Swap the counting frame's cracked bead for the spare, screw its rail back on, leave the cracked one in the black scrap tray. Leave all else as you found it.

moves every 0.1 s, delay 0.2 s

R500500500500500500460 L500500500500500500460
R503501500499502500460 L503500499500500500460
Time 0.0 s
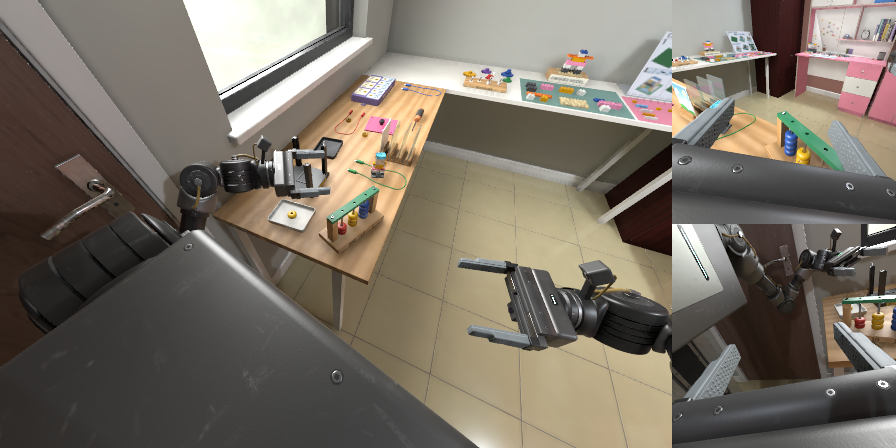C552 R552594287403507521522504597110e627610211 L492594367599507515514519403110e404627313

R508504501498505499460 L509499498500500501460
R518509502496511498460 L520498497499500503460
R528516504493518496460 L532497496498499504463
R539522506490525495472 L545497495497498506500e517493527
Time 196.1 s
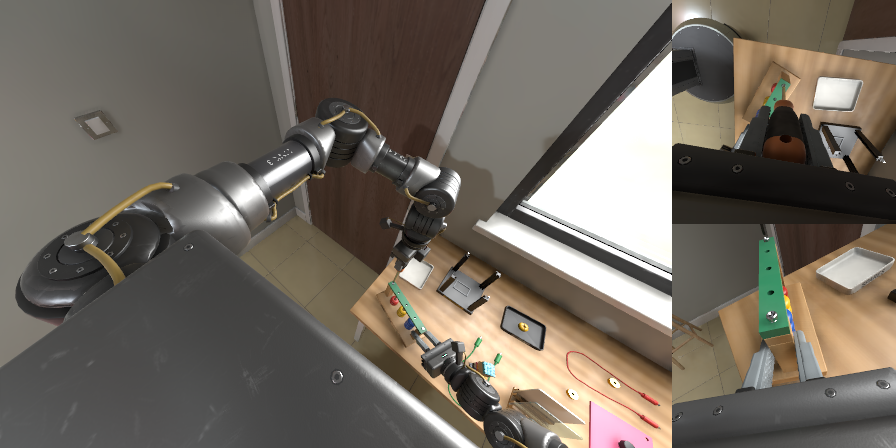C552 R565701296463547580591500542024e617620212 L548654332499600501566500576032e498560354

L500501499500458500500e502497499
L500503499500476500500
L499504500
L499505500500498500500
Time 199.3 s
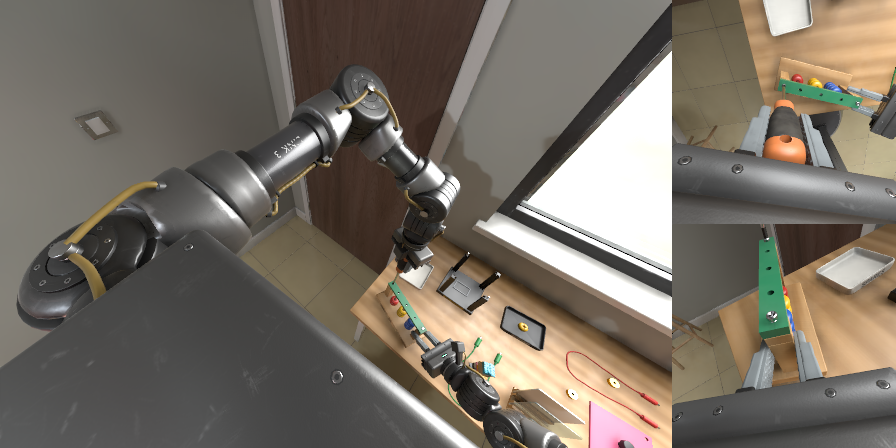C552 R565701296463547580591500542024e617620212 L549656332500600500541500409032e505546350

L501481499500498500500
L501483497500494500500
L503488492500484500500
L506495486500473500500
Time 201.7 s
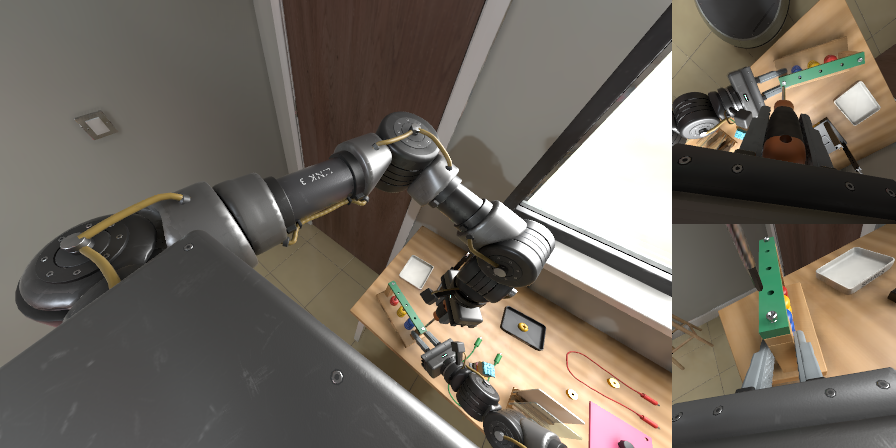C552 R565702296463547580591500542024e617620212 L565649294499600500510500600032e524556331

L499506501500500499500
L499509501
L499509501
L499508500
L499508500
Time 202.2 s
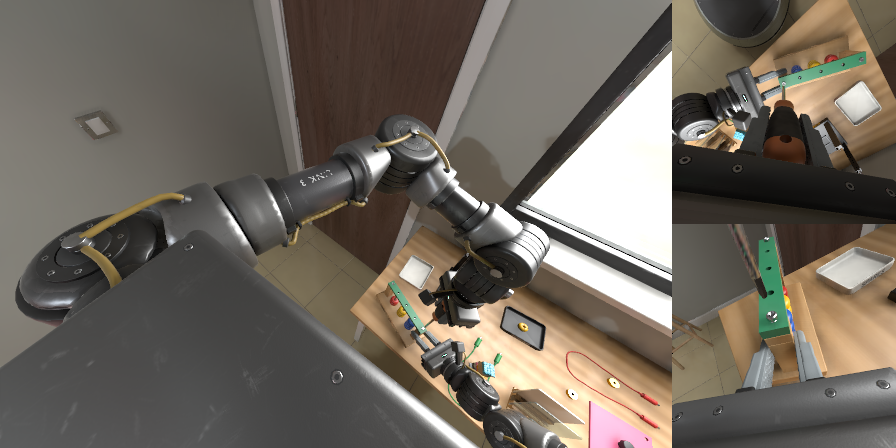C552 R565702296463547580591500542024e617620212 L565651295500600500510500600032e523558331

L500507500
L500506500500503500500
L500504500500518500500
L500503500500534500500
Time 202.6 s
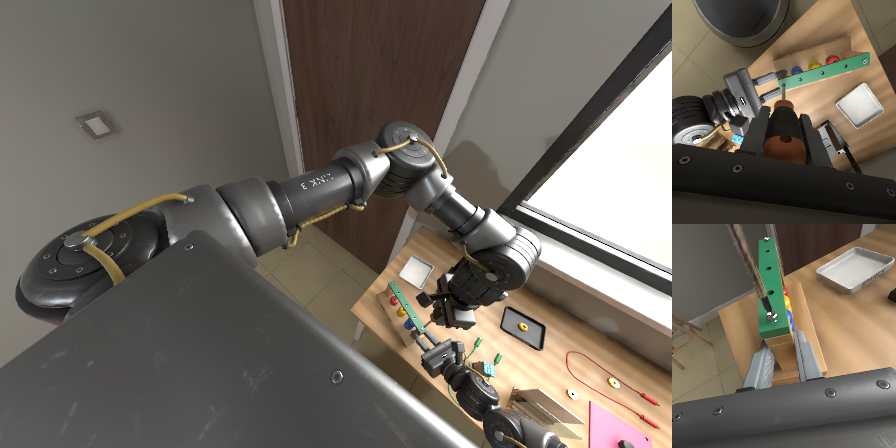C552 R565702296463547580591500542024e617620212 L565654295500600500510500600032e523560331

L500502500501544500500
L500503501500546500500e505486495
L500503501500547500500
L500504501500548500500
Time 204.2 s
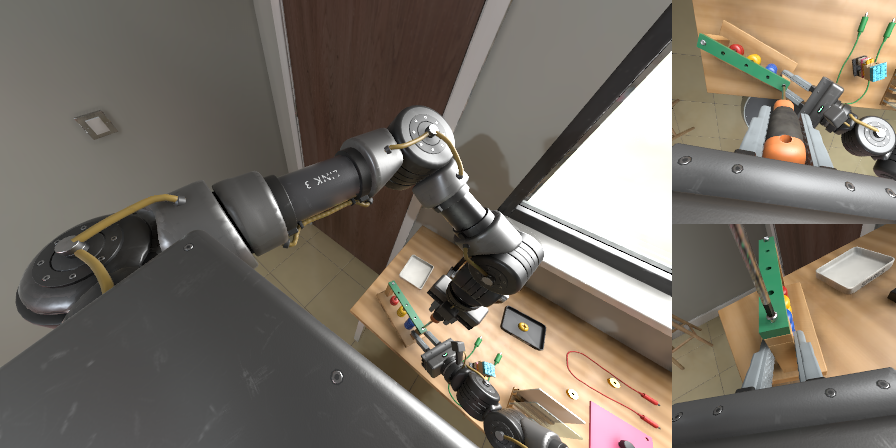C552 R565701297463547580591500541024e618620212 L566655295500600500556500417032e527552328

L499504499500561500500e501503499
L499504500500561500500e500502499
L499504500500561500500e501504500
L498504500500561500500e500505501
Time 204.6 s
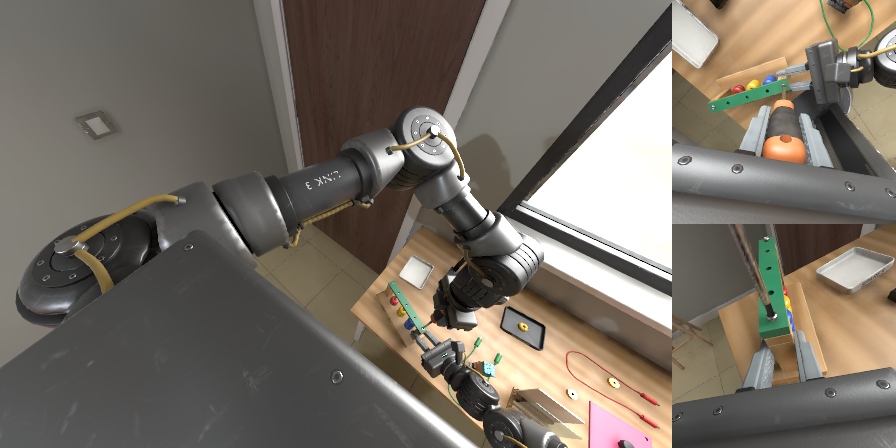C552 R565702297463547580591500542024e617620212 L566656294500600500480500402032e527552327

L498504500500560500500e500503500
L498504500500560500500e500504501
L499504500500560500500e502500499
L499503500500556500500e500505501
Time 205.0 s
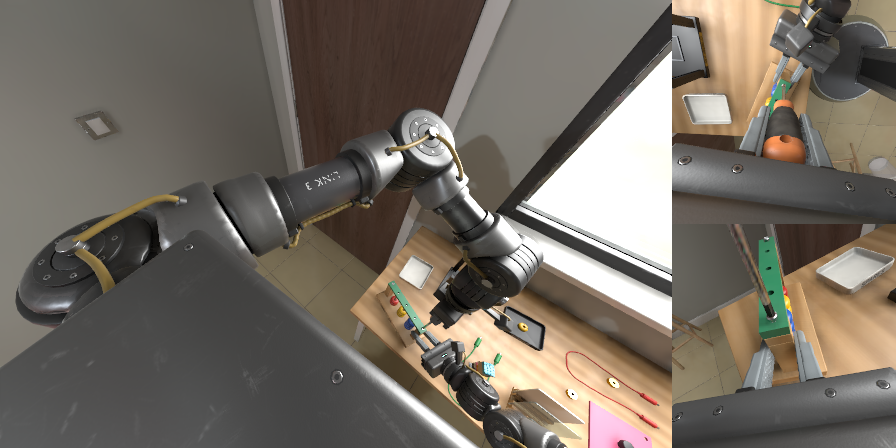C552 R565702297463547580591500542024e617620212 L566656294500600500415500447032e527553327

L499499501
L499495501500503500500
L500494501500470500500
L501495500500448500500
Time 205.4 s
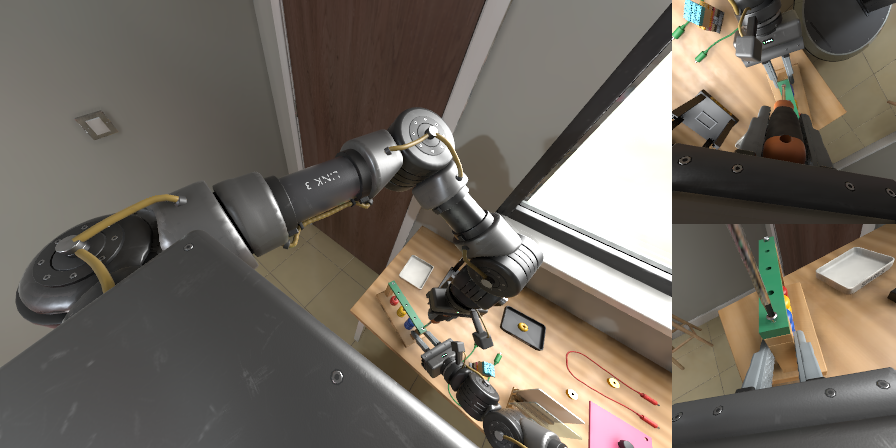C552 R565702297463547580591500541024e617620212 L565655294500600500401500513032e526553328

L501499500500437500500
L501500500500434500500e497514503
L500500500500434500500
L500499501500434500500
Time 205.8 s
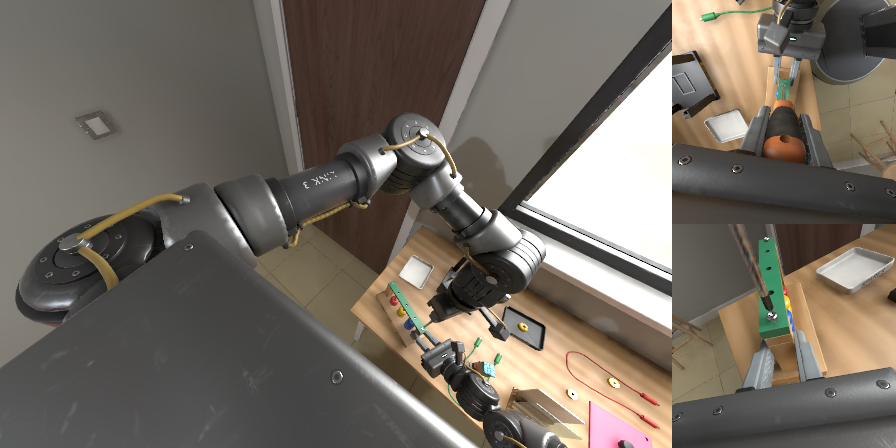C552 R565702296463547580591500541024e617620212 L566654294500600500410500457032e525557329

L500500501500435500500e498507502
L500500501500435500500e499501501
L500500501500434500500e502498499
L500499501500434500500e499498501
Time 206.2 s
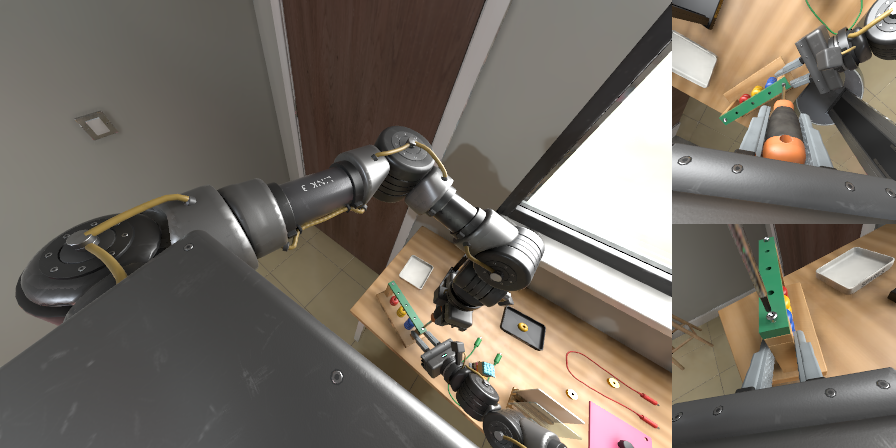C552 R565702296463547580591500541024e617620212 L566654295500600500476500403032e524561331

L499500501500435500500e501500500
L499499501500434500500e499501501
L498500500500433500500e498502502
L499499500500433500500e499497501
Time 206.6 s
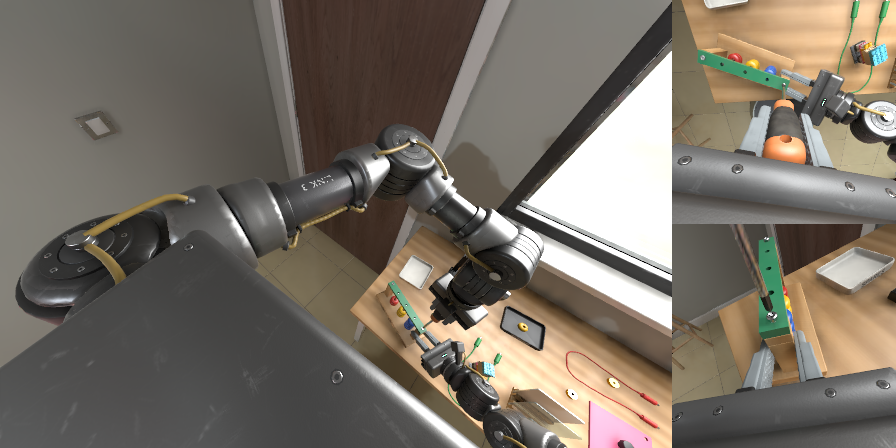C552 R565702297463547580591500542024e617620212 L566654295500600500560500420032e523561331

L498501500500434500500
L499499500500434500500e499499501
L498500500500434500500e500500500
L498500500500433501500e501496499
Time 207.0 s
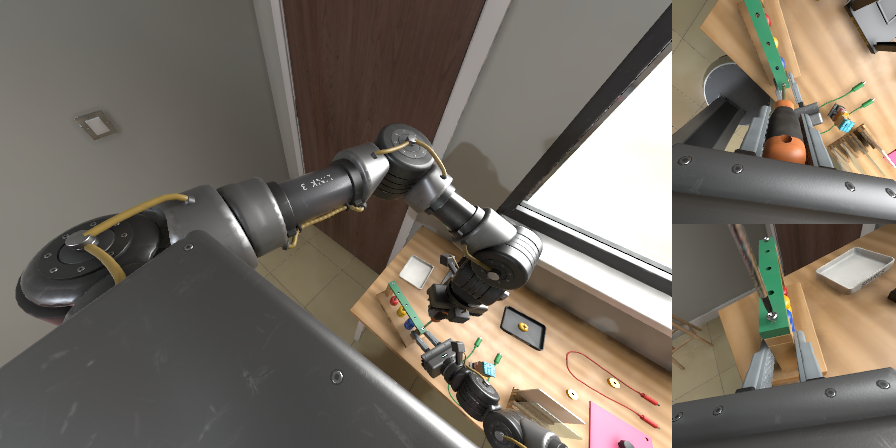C552 R565701296463547580591500542024e617620212 L566654295500600500600500496032e523561331

L499500499499433500500e499498501
L500499499500435500500e501498499
L499499499500445500500
L499501499500458500500e501502499
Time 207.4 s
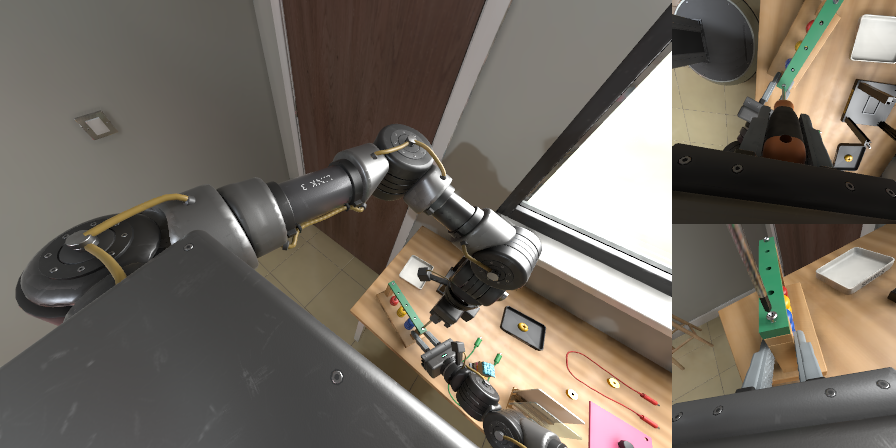C552 R565702296463547580591500542024e617620212 L565654295500600500566500575032e523561331

L499502500500476500500e500498500
L500504500500490500500e502495498
L500505499e502497498
L500506500e500501499
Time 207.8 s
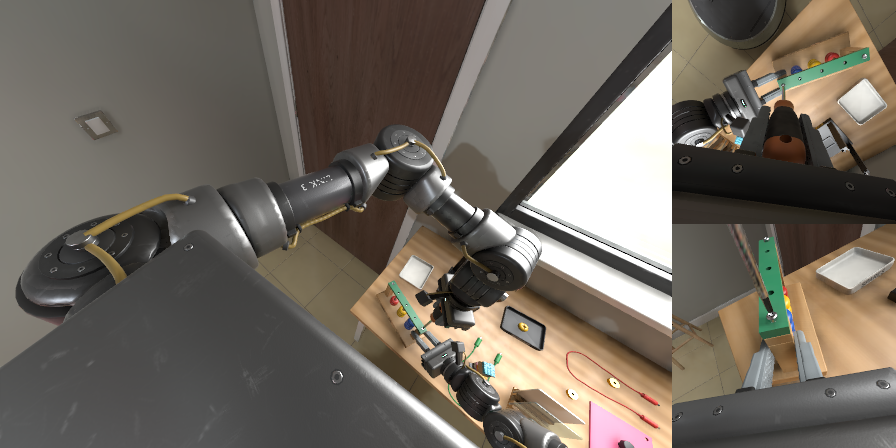C552 R565701296463547580591500542024e617620212 L565654295500600500512500599032e523561331

L499504500500500500500
hold
hold
L500504501
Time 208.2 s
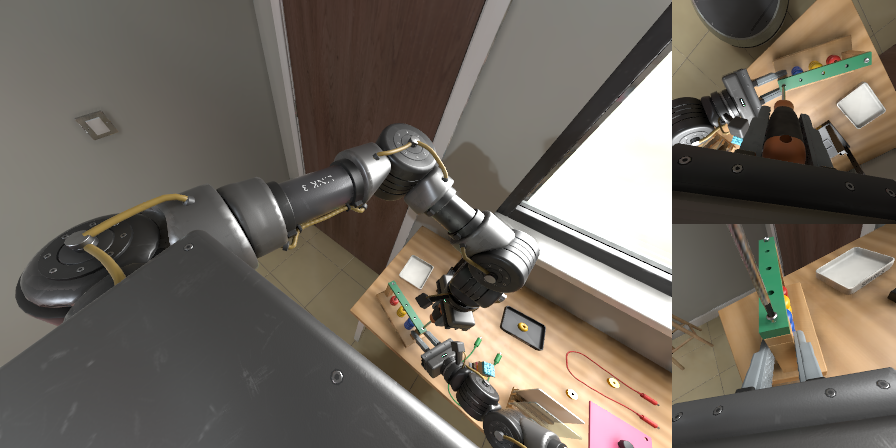C552 R565702297463547580591500542024e617620212 L565656295500600500510500599032e524561331

hold
L500504501500513500500
L500503501500536500500
L500503501500556500500
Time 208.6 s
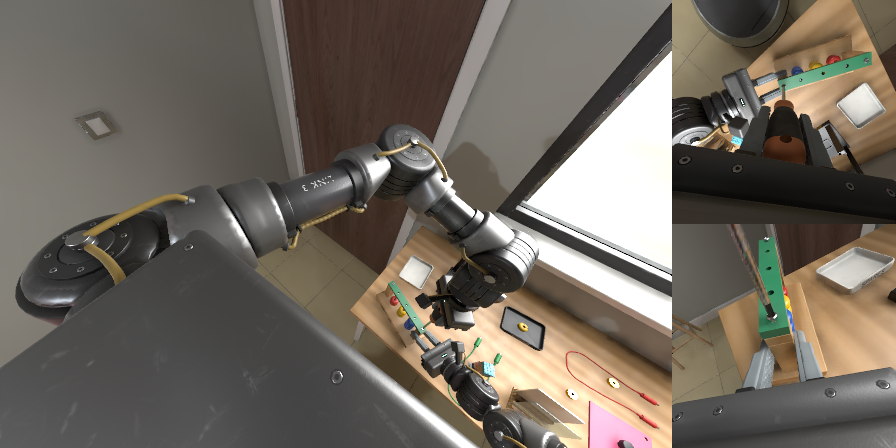C552 R565702297463547580591500542024e617620212 L565656295500600500510500599032e524561331

L500503501500564500500e506483494
L500503501500566500500
L500503501500566500500e505490495
L500503500501565500500
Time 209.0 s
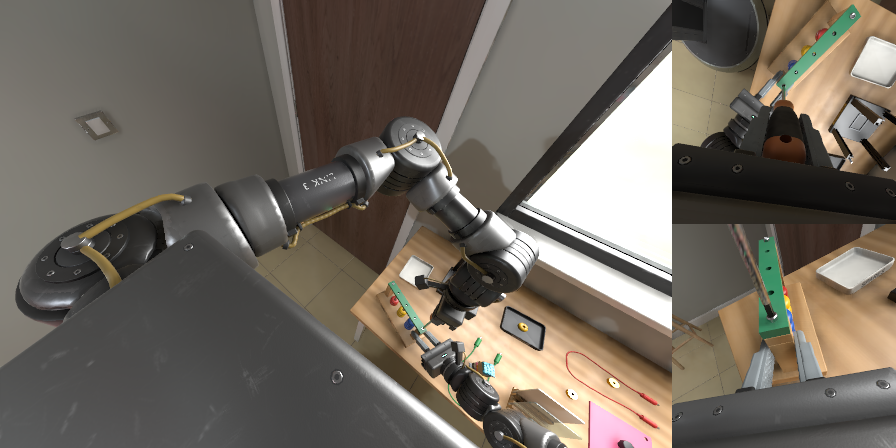C552 R565702296463547580591500542024e617620212 L565656295500600500565500576032e525556330

L501503500500566500500e502501497
L501503500500566500500e501504499
L500503500500566500500e501503499
L500503500500566500500e500502498
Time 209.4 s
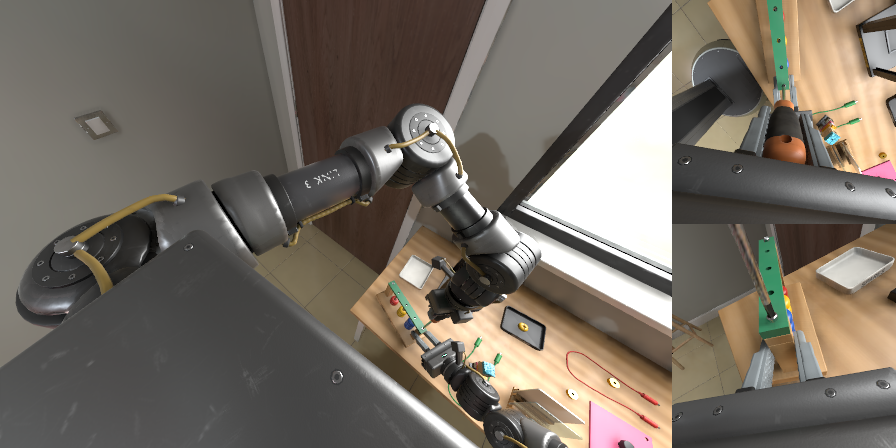C552 R565702297463547580591500542024e617620212 L566655295500600500600500499032e526552328

L500503500500566500500e501503499
L500503499500565500500e501504499
L499503499500566500500e500503499
L499503499500567500500e501503499
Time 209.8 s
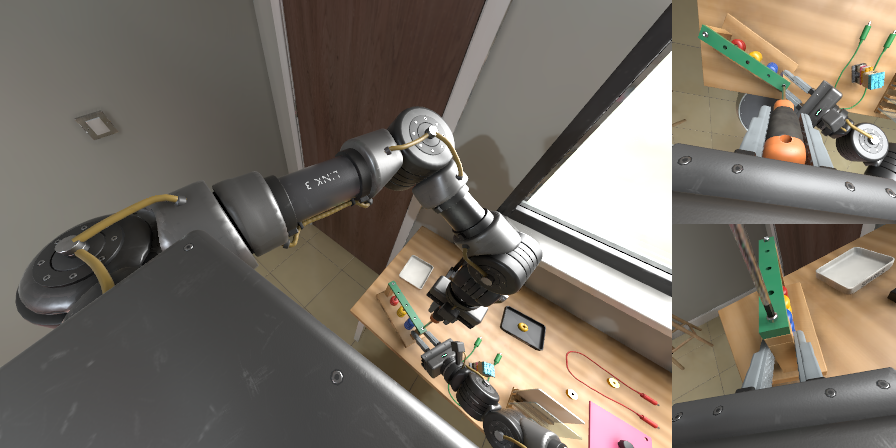C552 R565702297463547580591500542024e617620212 L566656295500600500563500422032e527553328

L499503499500566500500e501504500
L499503500500565500500e501503500
L499503500500565500500e501501499
L499503500500566500500e501503500
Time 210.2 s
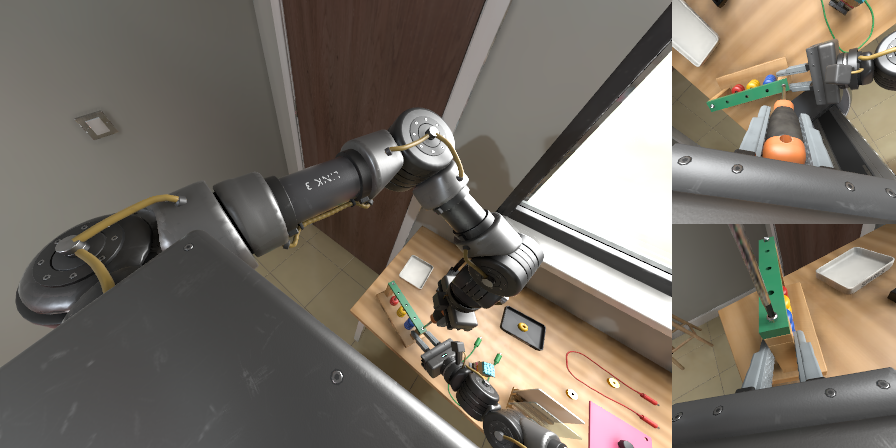C552 R565702297463547580591500542024e617620212 L566656294500600500481500402032e527553327

L498503500500565500500e501502500
L498503500500566500500e501501500
L498503501500566500500e500501501
L499501500500550500500e500503501
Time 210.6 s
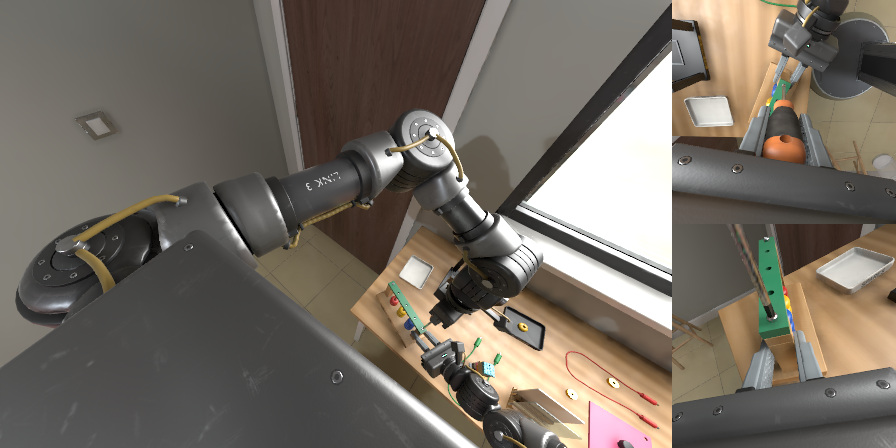C552 R565702297463547580591500542024e617620212 L566656294500600500413500451032e527553327

L499496500500521500500
L500494500500487500500
L500495501500458500500
L501498501500442500500
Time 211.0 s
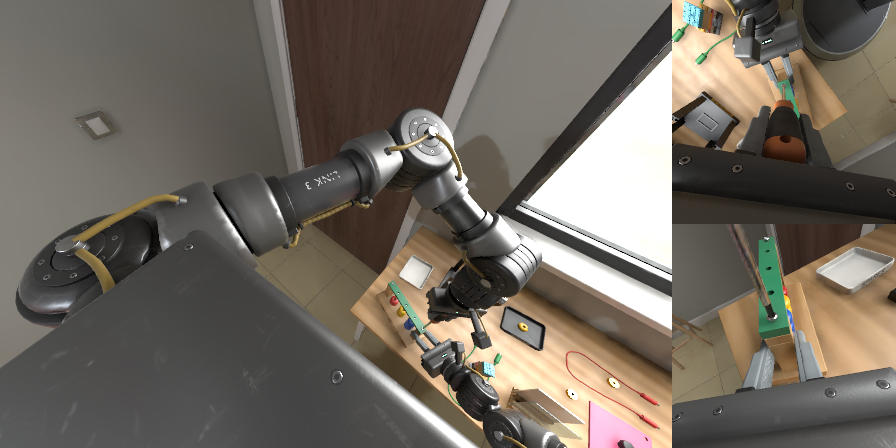C552 R564702296463547580591500542024e617620212 L565656294500600500401500512032e526553328

L501500501500435500500
L500500500500435500500e496513504
L500500501500434500500
L500500501500434500500e498508502
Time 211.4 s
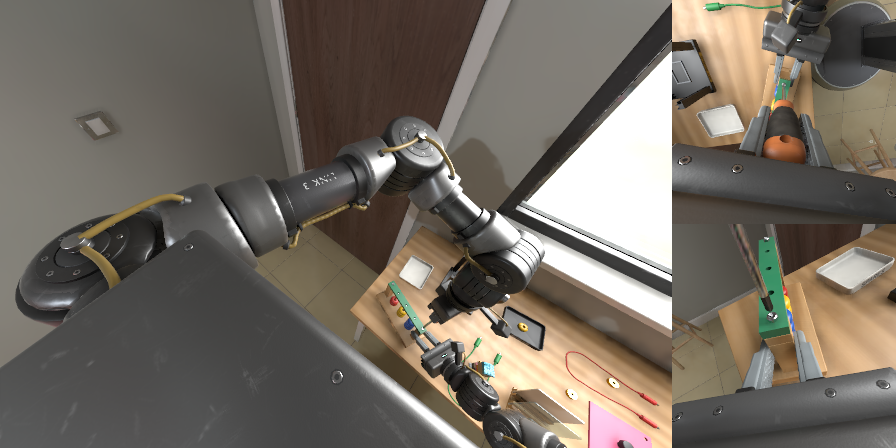C552 R565702296463547580591500542024e617620212 L566654294500600500415500448032e525558330

L500500501500434500500e500505500
L500500501500435500500e500501500
L500499500500433500500e500502500
L500499500500433500500e499499501
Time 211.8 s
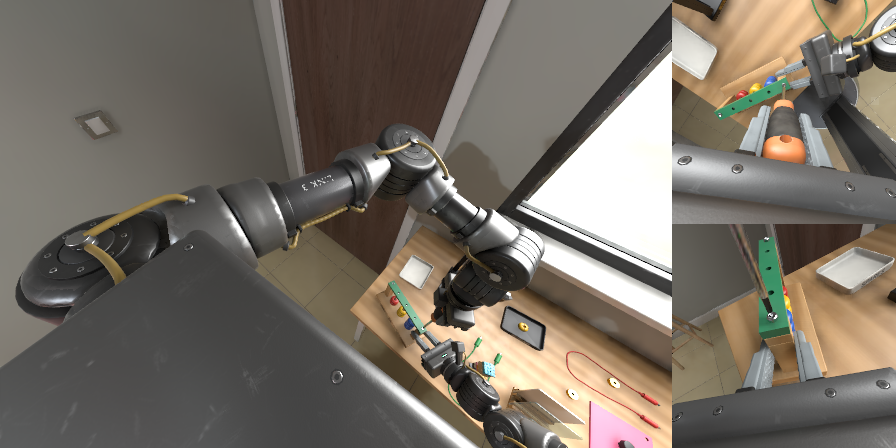C552 R565701296463547580591500541024e617620212 L566654295500600500486500401032e524561331

L499500501500434500500e499500501
L499500501500434500500e499498501
L498499501500435500500e498502502
L498500500500434500500e501500500
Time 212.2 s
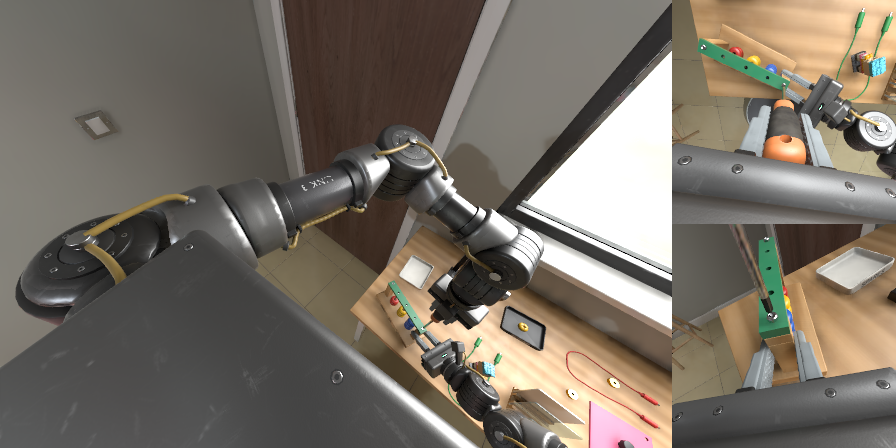C552 R565702296463547580591500542024e617620212 L566654295500600500569500428032e523561331

L498500500500434500500e499500501
L499500500500434500500e500498500
L499499499500434500500e500501500
L499500499500434500500e501501499
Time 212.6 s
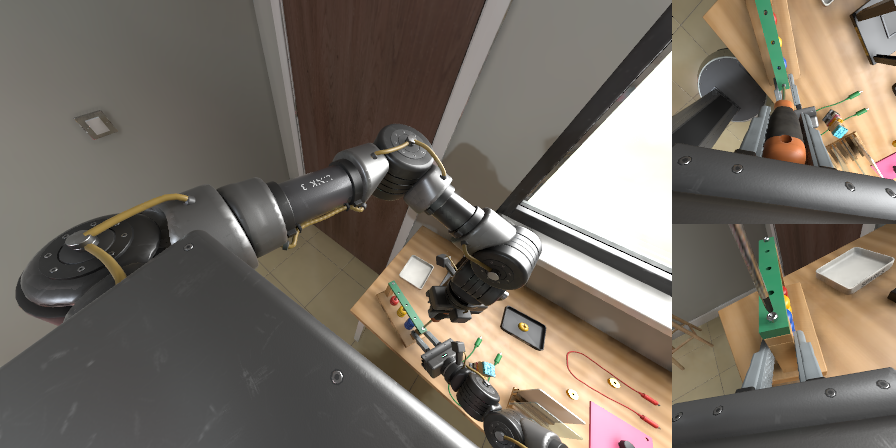C552 R565701296463547580591500542024e617620212 L565654295500600500600500508032e523561331

L499499499499434500500e501498500
L499499500499440500500e501497500
L499500499500451500500
L499501500500467500500
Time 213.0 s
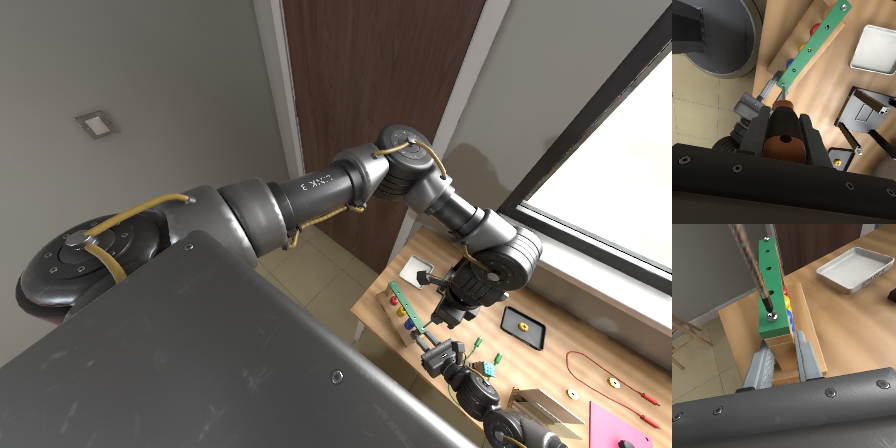C552 R565701296463547580591500541024e617620212 L565654295500600500557500582032e523561331

L499503500500483500500
L499505501
L500505500
L500505500
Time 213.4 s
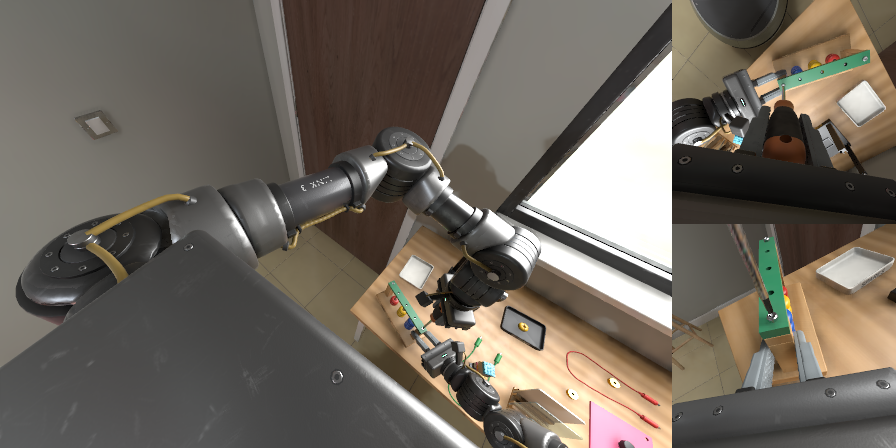C552 R565701296463547580591500541024e617620212 L565654295500600500511500599032e523563332

hold
hold
L500503501500524500500
L499503501500549500500
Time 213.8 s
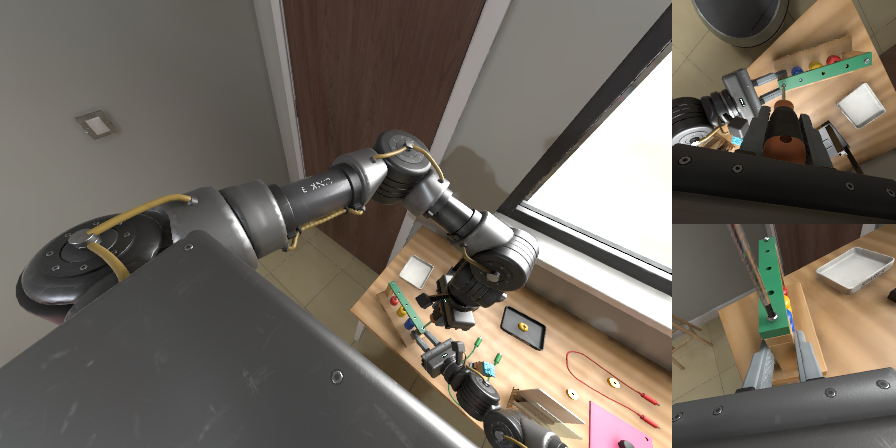C552 R565701297463547580591500541024e618620212 L565655295500600500510500600032e523564331

L500503501500563500500e505483496
L500503501500565500500
L500503501500566500500
L500503500501566500500
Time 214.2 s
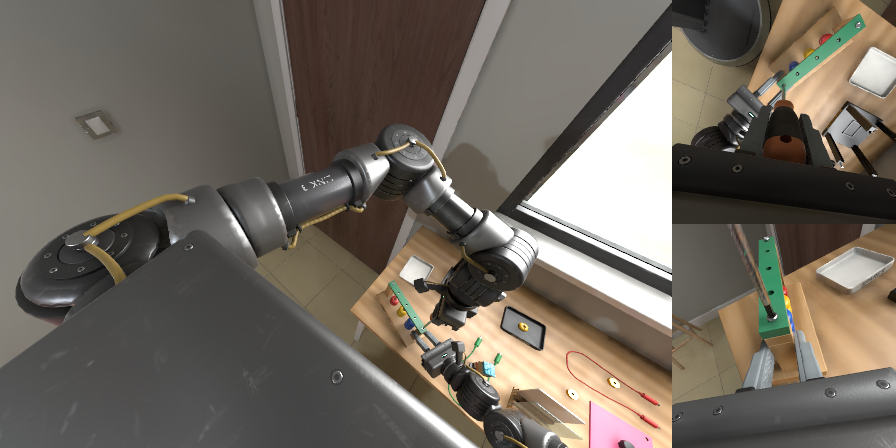C552 R565701297463547580591500541024e618620212 L565655295500600500557500582032e524560331

L500503500501565500500
L500503500500565500500e506490494
L500503500500566500500e503497497
L500503500500567500500e501501498
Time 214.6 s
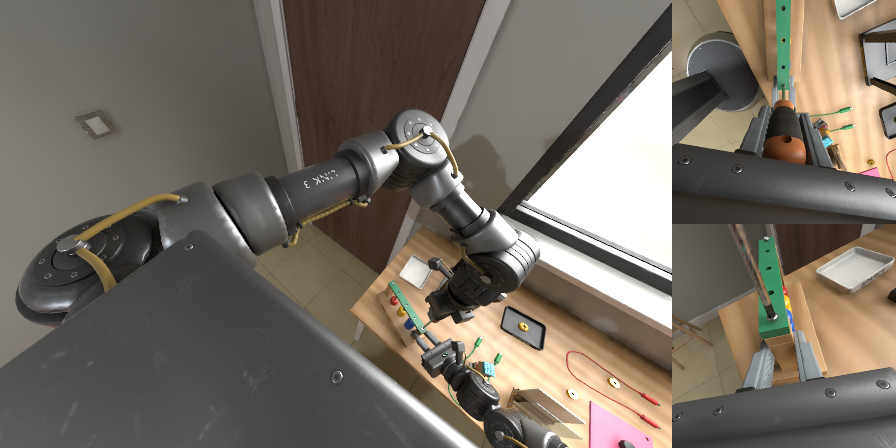C552 R565701297463547580591500541024e618620212 L566655295500600500600500510032e526553329

L500503499500566500500e502504499
L500503499500566500500e501504499
L500503499501566500500e501503497
L499503499500566500500e501504499
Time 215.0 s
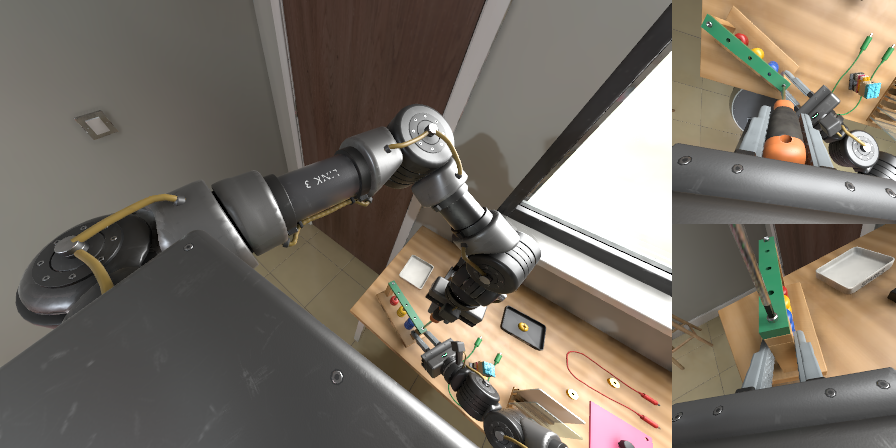C552 R565701297463547580591500541024e618620212 L566655295500600499571499430032e526552328

L499503499500566500500e501504500
L499503500500565500500e500501499
L499503500500566500500e501503500
L498503500500566500500e502502500
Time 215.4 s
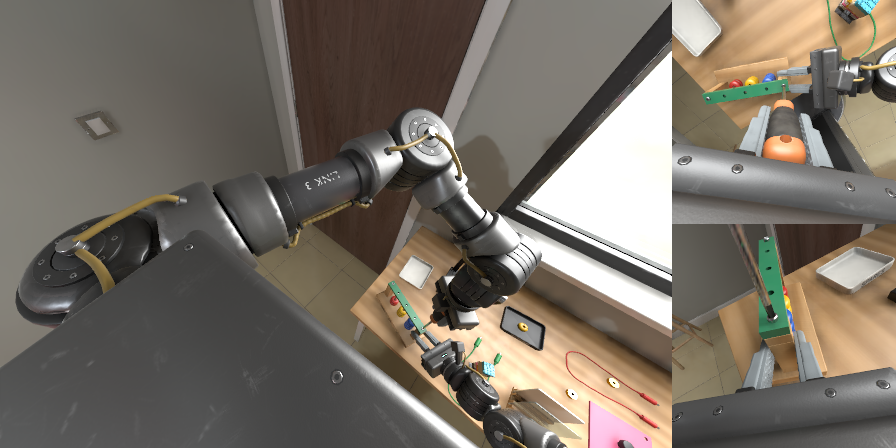C552 R565702297463547580591500541024e617620213 L566656295500600500492500400032e527553328

L498503499501566500500e501502498
L498503500501566500500e499505500
L498503500501566500500
L498502501500560501500e500502500
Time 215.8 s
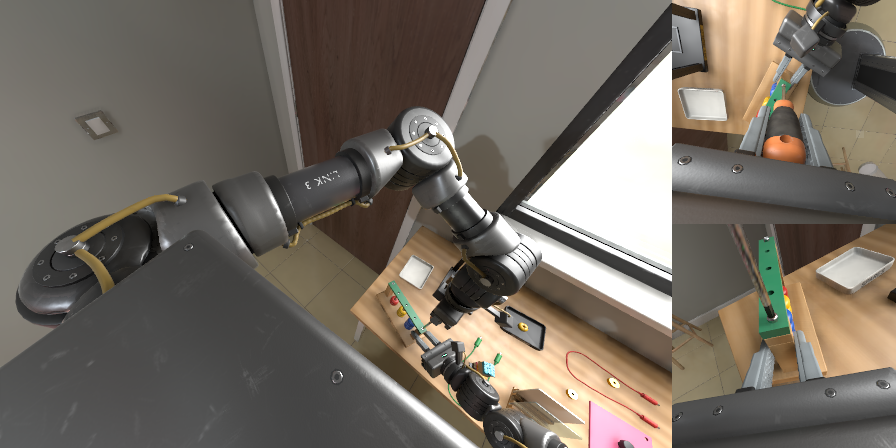C552 R565702297463547580591500541024e617620212 L566656294500600500419500442032e527553328

L499498501
L499495501500504500500
L500494501500471500500
L500497500500449500500
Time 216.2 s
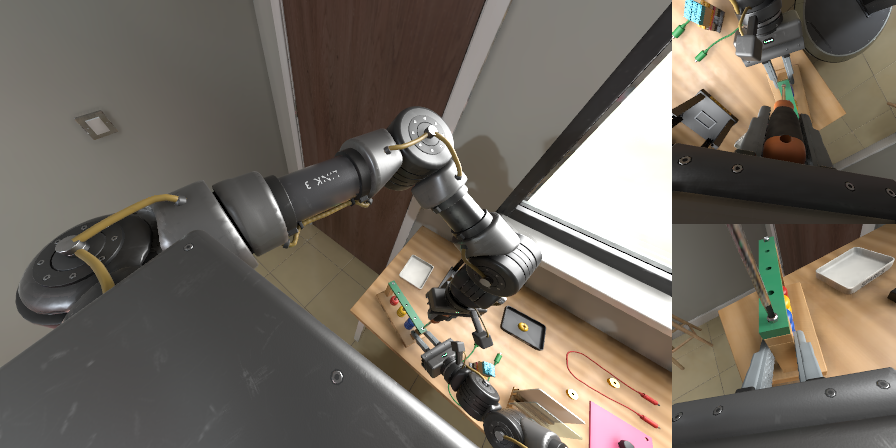C552 R565701297463547580591500541024e617620212 L565655294500600500401500512032e526553328

L501499500500438500500
L501500500500435500500
L501500500500434500500e498514502
L500500500500434500500
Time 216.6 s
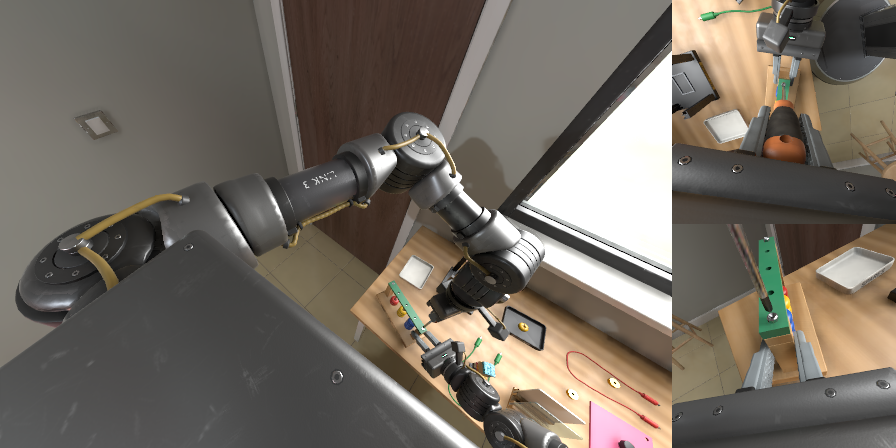C552 R565701296463547580591500541024e618620212 L566654294500600500409500458032e525556330

L500500501500434500500e500505500
L500500502500434500500e500502500
L500499501500434500500e500498500
L500500500500434500500e500502500
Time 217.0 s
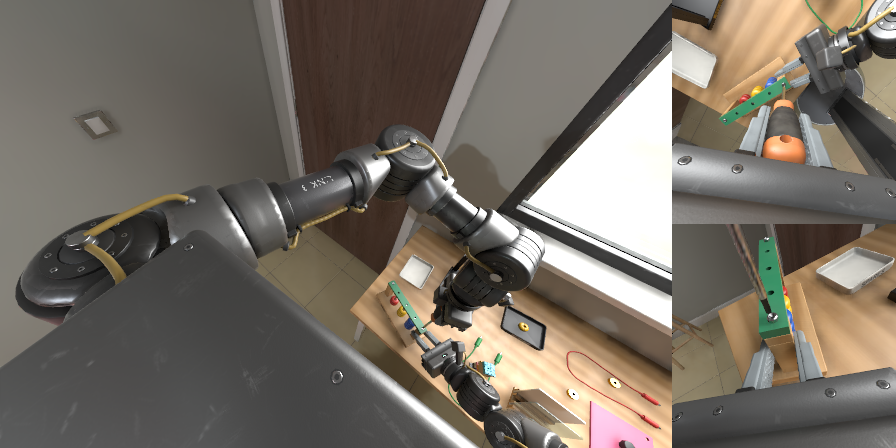C552 R565701296463547580591500542024e618620212 L566654294500600500476500403032e524561331

L499500500500434500500e499500501
L499500501500433500500e501499500
L498499501500434500500e500500501
L499499501500434500500e501498500
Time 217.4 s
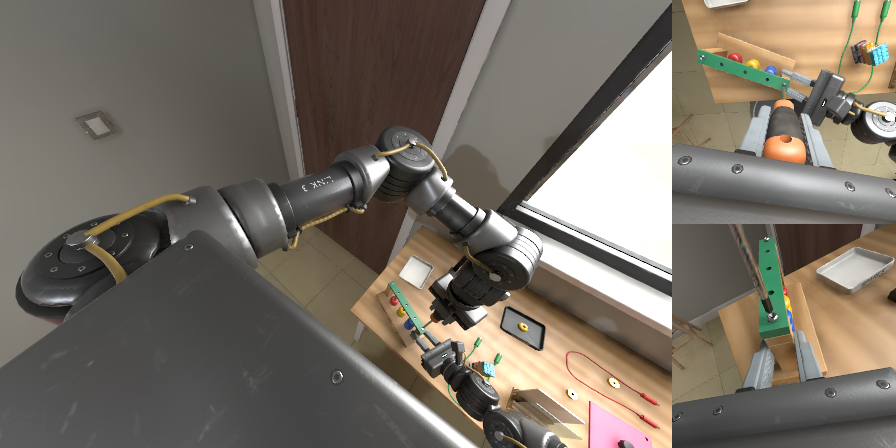C552 R565702296463547580591500542024e617620212 L566654295500600500560500420032e524562331

L499499500500434500500
L499500500500433500500e500499500
L498500500500434500500e500501500
L498500500500434500500e499496501
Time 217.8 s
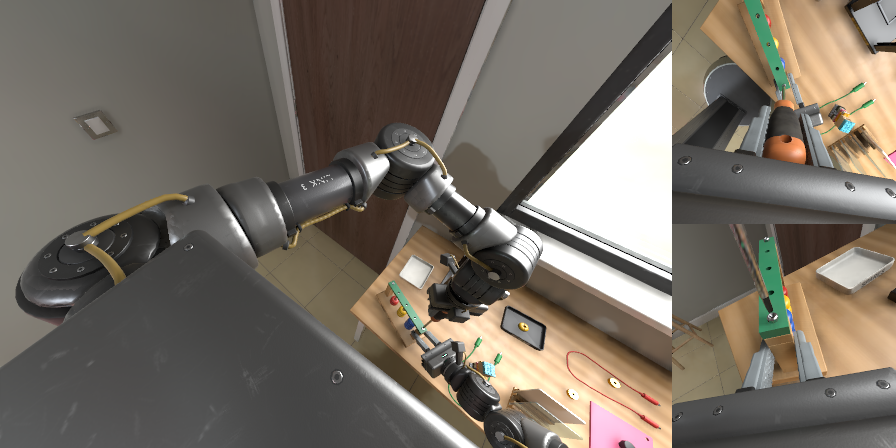C552 R565701296463547580591500542024e618620212 L565654295500600500600500496032e523561331

L498500499500434500500e500502500
L499499499500435500500e500499500
L500500499500445500500
L500501499500458500500e501500499
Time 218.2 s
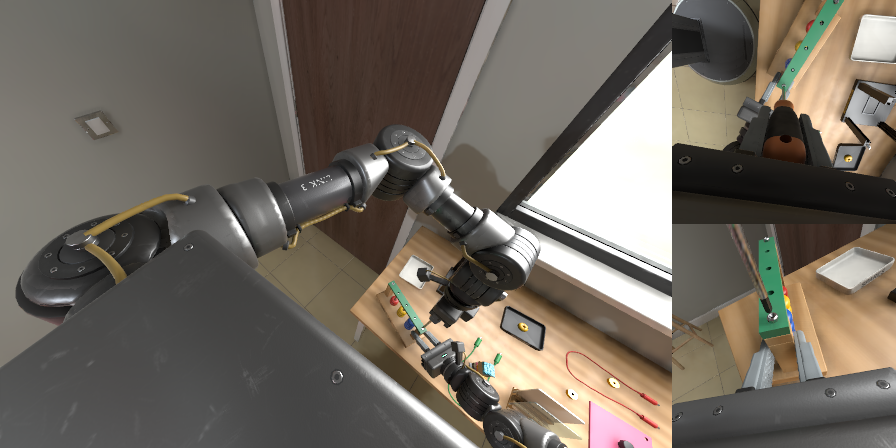C552 R565702296463547580591500542024e617620212 L565654295500600500565500576032e523561331

L499502500500475500500e501497499
L499503500e501494499
L500504500e502497498
L499505500
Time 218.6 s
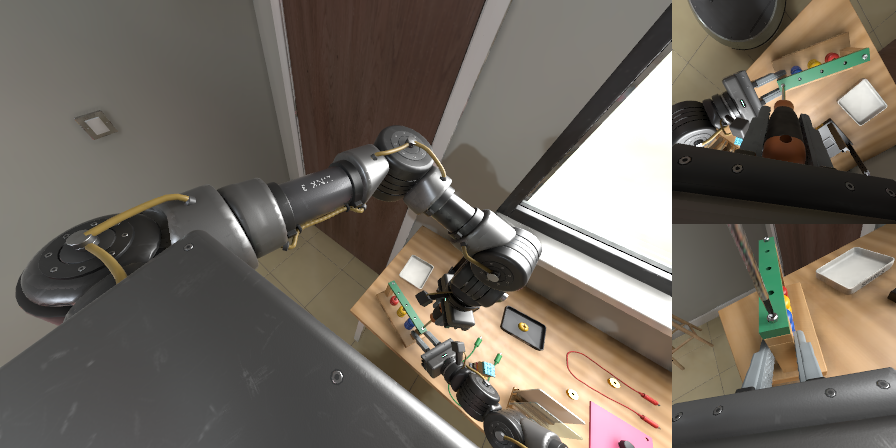C552 R565701296463547580591500542024e617620212 L565655295500600500512500599032e523561331

L499503501500500500500
hold
hold
hold
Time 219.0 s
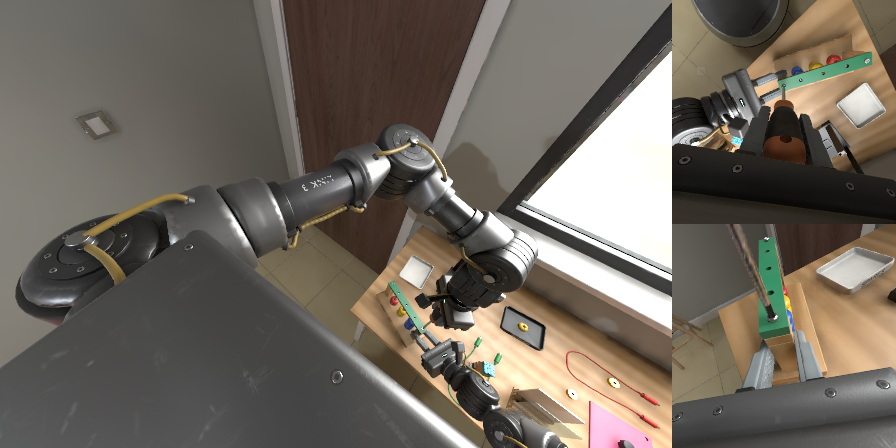C552 R565702297463547580591500542024e617620212 L565656295501600500510500599032e524561331

L500502500500524500500
L500502501500549500500
L500502501501564500500e507482493
L500502500501566500500
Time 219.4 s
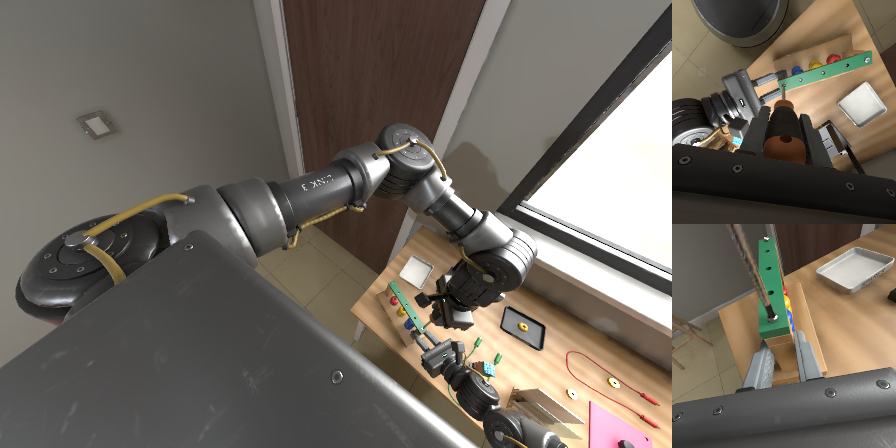C552 R565702297463547580591500542024e617620212 L565656295501600500518500598032e524560331

L500502500501566500500
L501502500500566500500e504494496
L501503500500566500500e503498497
L500503500500565500500e502502499
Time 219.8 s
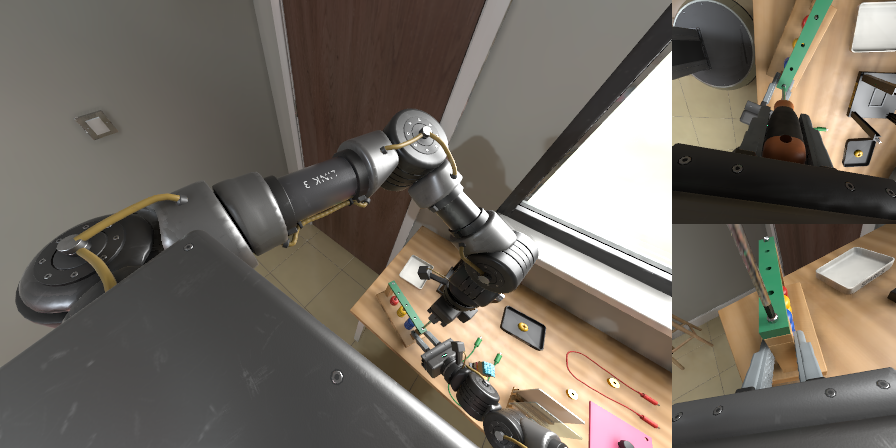C552 R565702297463547580591500541024e617620213 L565656295501600500586500551032e526553329

L500503500500566500500e500503499
L500502500500566500500e501503500
L500503500500566501500e502503498
L500503499500566500500e501502498
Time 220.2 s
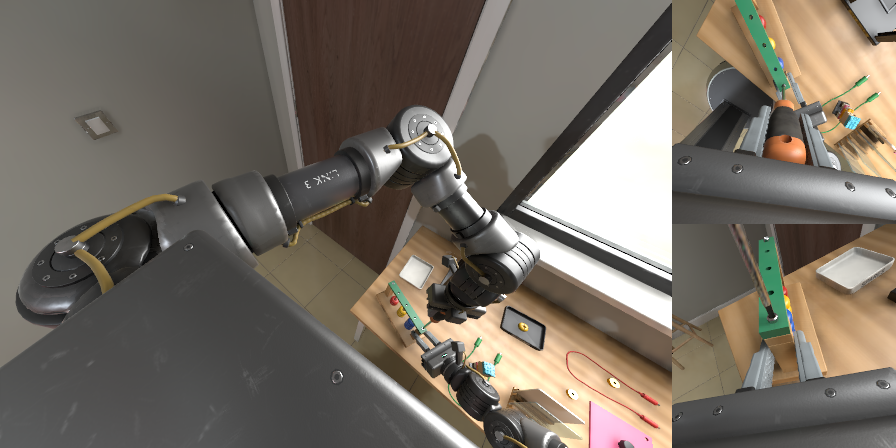C552 R565701297463547580591500541024e618620212 L566655295500600500594500467032e526552328

L499503499500565500500e503500498
L499502499500565500500e501502499
L499503499500565500500e501505500
L499503499500565501500e501504498
